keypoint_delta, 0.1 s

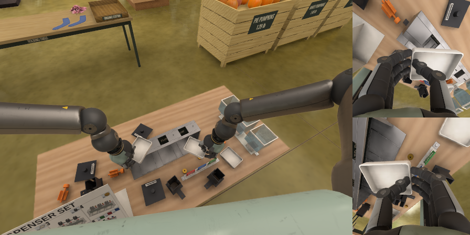R 155 699 308, -13 99 5, 88 14 -45, 0, tips 0 -10 144, 23 7 146, 0 7 146, -23 7 146. L -211 641 248, 5 99 13, 44 -14 89, 0, tips 0 9 144, 23 -6 147, 0 -6 146, -23 -7 146. Base. Camera 864, 0 80 60, 100 0 0

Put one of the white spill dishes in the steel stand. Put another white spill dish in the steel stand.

R490540483507501511502501503t500510496i500495497m500495497r500495497 L549519461484500507495501495t500489495i500507497m500507497r500507497 B500500500
